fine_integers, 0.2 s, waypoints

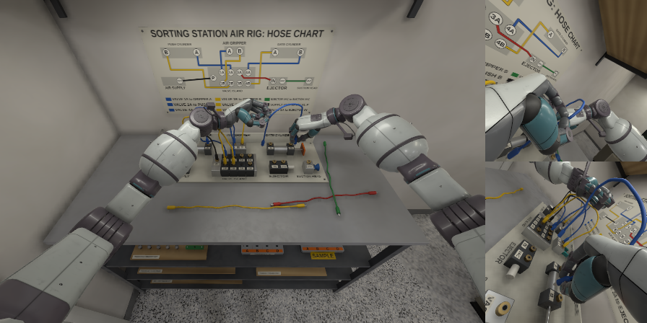R 802 -247 125, 31 17 -93, 14 96 22, 0, tips 20 49 152, 34 74 155, 8 61 152. L 731 -102 275, -33 -92 -20, -91 37 -20, 0, tips 24 -48 134, 28 -66 136, 9 -56 79. Base. Head 0 45. Camera 117 0 666, 71 0 -71, 0 -100 0
80179,-24676,12510,2464,28122,2893,0,2047,4910,15205,3352,7411,15489,826,6080,15179,73150,-10214,27476,9281,-16533,10116,0,2409,-4774,13405,2771,-6563,13598,888,-5566,7856,0,0,0,-11,7846

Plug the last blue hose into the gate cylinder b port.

83597,-24784,11560,2505,28016,2709,0,2533,6748,14540,3085,5915,14916,796,5695,14956,73194,-10255,27582,9138,-16555,10194,0,2825,-7084,11977,3262,-4398,12035,887,-5500,7900,10,1,0,-3,7845
